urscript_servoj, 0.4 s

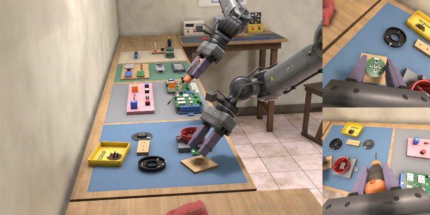R joints 41 54 -126 119 51 -44 -129, 313 -181 187, 67 23 -71, 32 -95 0, 33. L joints -1 17 -70 77 63 -44 -138, 349 155 55, 65 28 -71, 40 -92 0, 45. Torso joints 669. Base. Camera 506 1176 544, -5 -94 -33, -100 7 -4
servoj([0.7186, 0.9363, -2.1907, 2.0720, 0.8956, -0.7681, -2.2505]) # right
rq_move(166) # right
servoj([-0.0090, 0.2971, -1.2252, 1.3420, 1.0926, -0.7712, -2.4018]) # left
rq_move(132) # left
set_torso([0.669])
set_base([0.000, 0.000, 0.0000])

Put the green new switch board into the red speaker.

servoj([0.7181, 0.9351, -2.1904, 2.0719, 0.8977, -0.7687, -2.2521]) # right
rq_move(202) # right
servoj([0.0322, 0.2811, -1.3351, 1.4451, 1.0576, -0.7622, -2.5749]) # left
rq_move(138) # left
set_base([0.000, 0.000, 0.0001])
